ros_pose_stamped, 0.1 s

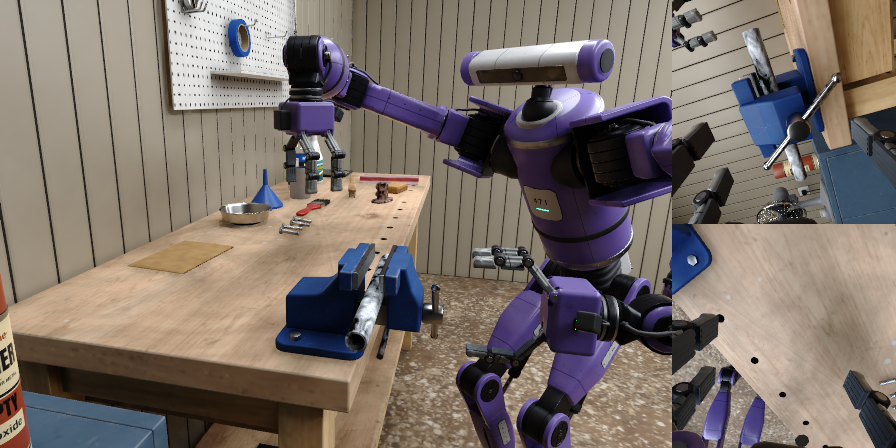R 658 -120 1061, 0 0 -100, 0 -100 0, 128. L 592 264 941, 71 -71 0, 6 6 -100, 128. Camera 1099 724 1229, -50 -83 -25, -86 52 1
right_pose: {position: {x: 0.6582, y: -0.1196, z: 1.0605}, orientation: {x: -1.000, y: 0.001, z: 0.000, w: 0.000}}
right_gripper: {position: 0.1279}
left_pose: {position: {x: 0.5923, y: 0.2636, z: 0.9408}, orientation: {x: -0.242, y: 0.665, z: -0.641, w: 0.297}}
left_gripper: {position: 0.1280}

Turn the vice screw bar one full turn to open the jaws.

right_pose: {position: {x: 0.6581, y: -0.1194, z: 1.0605}, orientation: {x: -1.000, y: 0.001, z: 0.000, w: 0.000}}
right_gripper: {position: 0.1280}
left_pose: {position: {x: 0.5959, y: 0.2591, z: 0.9408}, orientation: {x: -0.244, y: 0.662, z: -0.644, w: 0.296}}
